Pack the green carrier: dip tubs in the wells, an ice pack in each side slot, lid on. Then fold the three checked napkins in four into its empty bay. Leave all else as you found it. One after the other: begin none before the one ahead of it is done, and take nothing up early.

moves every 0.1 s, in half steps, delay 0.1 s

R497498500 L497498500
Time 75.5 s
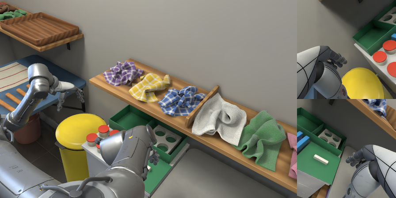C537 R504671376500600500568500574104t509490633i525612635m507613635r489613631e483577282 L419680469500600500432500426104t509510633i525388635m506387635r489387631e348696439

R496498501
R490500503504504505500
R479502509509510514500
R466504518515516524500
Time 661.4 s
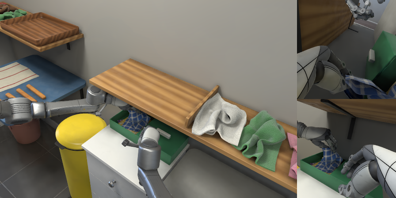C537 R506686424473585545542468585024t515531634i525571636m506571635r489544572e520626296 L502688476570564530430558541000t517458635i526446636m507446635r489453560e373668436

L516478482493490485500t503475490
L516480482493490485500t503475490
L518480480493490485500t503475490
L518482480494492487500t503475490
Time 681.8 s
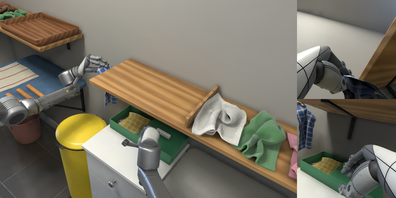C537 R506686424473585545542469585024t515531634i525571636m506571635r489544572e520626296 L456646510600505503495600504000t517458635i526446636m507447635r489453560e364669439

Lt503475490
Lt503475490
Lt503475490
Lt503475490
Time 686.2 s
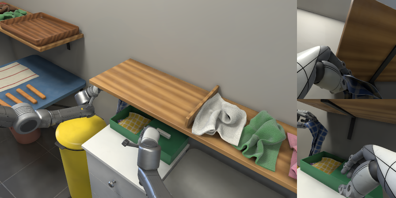C537 R506686424473585545542468585024t515531634i525571636m506571635r489544572e520626296 L477662496600492504508600494000t517458635i526446636m507447635r489453560e383669428

L528502477501500502500t503475490
L525502477504500505500t503475490
L525502477505498506500t503475490
L525502477508498509500t503475490
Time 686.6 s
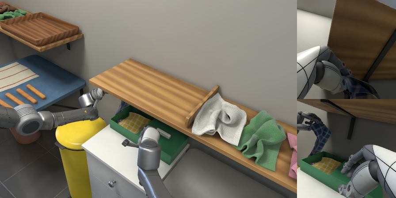C537 R506686424473585545542469585024t515531634i525571636m506571635r489544572e520626296 L483663492600495505505600496000t517458635i526446636m507447635r489453560e386669426

L525504477509498511500t503475490
L524506478507500512500t503475490
L522508479509500514500t503475490
L520508481510500515500t503475490
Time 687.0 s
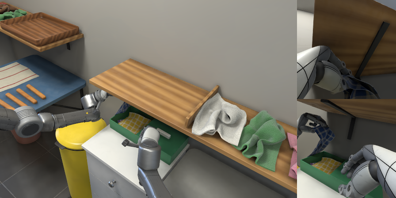C537 R506686424473585545542468585024t515531634i525571636m506571635r489544572e520626296 L490666487600505506495600503000t517458635i526446636m507447635r489453560e386670425

L519508482510500515500t503475490
L517510483510500515500t503475490
L514510486513500515500t503475490
L514510486513500515500t503475490
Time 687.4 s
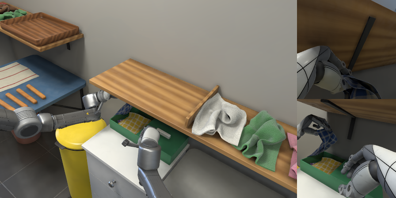C537 R506686424473585545542468585024t515531634i525571636m506571635r489544572e520626296 L494668484599514506485598510000t517458635i526446636m507447635r489453560e385671425

L513512487511500517500t503475490
L510512487511500517500t503475490
L508510488510500515500t503475490
L510512490510500515500t503475490
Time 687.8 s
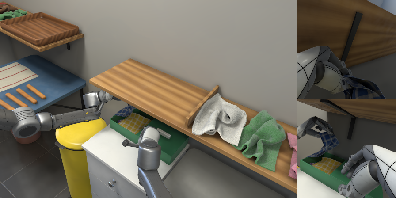C537 R506686424473585545542468585024t515531634i525571636m506571635r489544572e520626296 L497672482596527508472594519000t517458635i526446636m507447635r489453560e383671426

L506512492511500517500t503475490
L505512493511500517500t503475490
L503512495510500515500t503475490
L502510493510500512500t503475490
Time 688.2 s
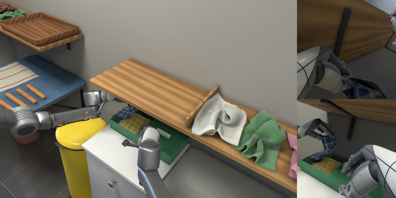C537 R506686424473585545542468585024t515531634i525571636m506571635r489544572e520626296 L499675481593536511463589525000t517458635i526446636m507447635r489453560e381671427

L501508494509500511500t503475490
L501506494506500508500t503475490
L500502497504500505500t503475490
Lt503475490
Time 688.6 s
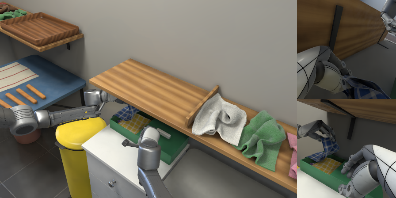C537 R506686424473585545542468585024t515531634i525571636m506571635r489544572e520626296 L499678480590541513457585530000t517458635i526446636m507447635r489453560e380671428

Lt503475490
Lt503475490
Lt503475490
Lt503475490
L499498498501500502500t503475490
L500498497t503475490
L501500494501500502500t503475490
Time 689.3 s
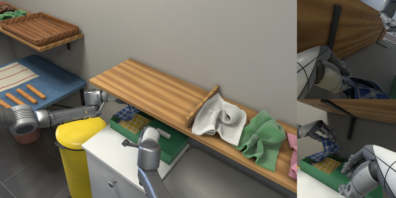C537 R506686424473585545542468585024t515531634i525571636m506571635r489544572e520626296 L500678480590542513456585530000t517458635i526446636m507446635r489453560e380671429

L504502492502500506500t503475490
L508504491504498507500t503475490
L508504491505498506500t503475490
L508506491505498506500t503475490
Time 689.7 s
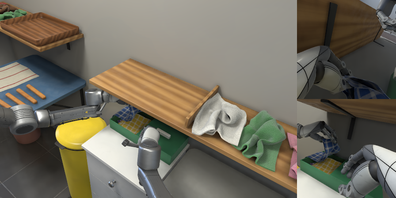C537 R506686424473585545542468585024t515531634i525571636m506571635r489544572e520626296 L502679478588545515453582532000t517458635i526446636m507446635r489453560e380671429

L508504491505498506500t503475490
L506502492504500505500t503475490
L503500495503500503500t503475490
L500498497t503475490
